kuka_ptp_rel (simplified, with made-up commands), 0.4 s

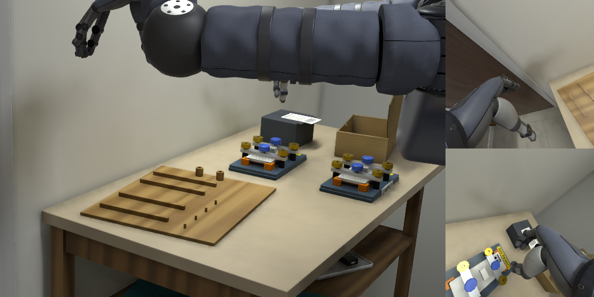R joints 41 84 -51 86 49 -71 80, 468 -661 173, 0 0 -100, 34 -94 0, 34, tips 15 22 124, 24 71 125, 6 71 125, -10 40 66, -22 39 59. L joints 86 13 -67 86 49 -97 62, 611 -4 358, 0 0 -100, -100 0 0, 96, tips 15 12 123, 21 -106 124, 4 -106 125, -13 -107 122, -28 -104 102. Torso joints 752. Base. Camera 72 1142 578, 28 -92 -29, -95 -30 6

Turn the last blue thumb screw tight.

R: PTP_REL {A1 -0.53, A2 2.15, A3 0.23, A4 -2.77, A5 3.53, A6 5.70, A7 -7.26}
L: PTP_REL {A1 0.01, A2 0.01, A3 0.00, A4 0.08, A5 0.00, A6 -0.05, A7 0.05}
